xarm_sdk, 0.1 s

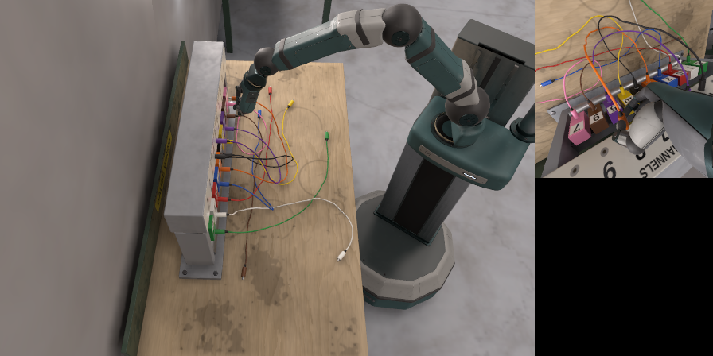R 339 -610 261, -18 -80 -58, 59 39 -71, 3, tips 18 33 106, 18 58 108, 7 45 63. Base. Camera 1077 61 1340, -43 -32 -84, -59 80 0
arm.set_servo_cartesian([339.2, -610.2, 260.7, -129.2, 23.4, 149.5])
arm.set_gripper_position(25)
arm.move_thumb(17.8, 33.5, 106.5)
arm.move_index(18.3, 57.7, 108.3)
arm.move_middle(6.6, 44.9, 62.7)
base.move(0.0, 0.0, 0.0)

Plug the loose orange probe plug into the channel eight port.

arm.set_servo_cartesian([340.8, -612.3, 259.2, -130.5, 21.8, 149.0])
arm.set_gripper_position(0)
arm.move_thumb(17.8, 38.1, 104.0)
arm.move_index(19.4, 51.2, 104.8)
arm.move_middle(6.6, 44.4, 63.1)
base.move(0.3, 0.0, 0.0)
